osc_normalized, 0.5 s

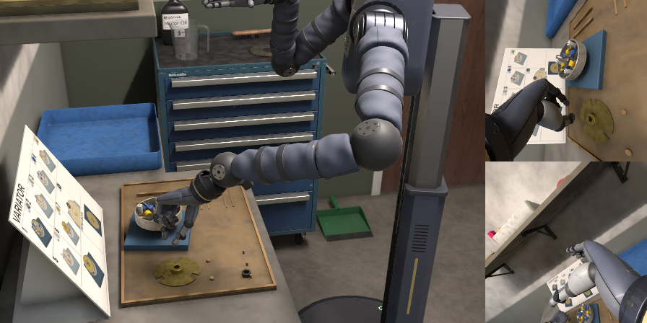R 426 53 1419, 21 97 -11, 96 -19 19, 96, tips 15 -12 123, 21 106 124, 4 106 125, -13 107 122, -28 104 102. L 504 462 986, 28 36 -89, -80 60 0, 9, tips 15 -30 124, 15 -64 126, 7 -44 74, -10 -40 66, -21 -39 59. Camera 217 1548 1769, 10 -88 -47, -99 -11 0

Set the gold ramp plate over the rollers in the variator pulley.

[0.000, 0.001, 0.000, 0.000, 0.000, 0.000, -1.00, 0.000, 0.000, 0.000, 0.000, 0.000, 0.000, 0.000, 0.000, 0.000, 0.000, 0.000, 0.000, 0.000, 0.000, 0.000, -0.092, 0.106, -0.187, 0.044, -0.018, 0.158, 0.81, 0.000, 0.000, 0.000, 0.000, 0.000, 0.000, 0.000, 0.000, 0.000, 0.000, 0.000, 0.000, 0.000, 0.000, 0.000]
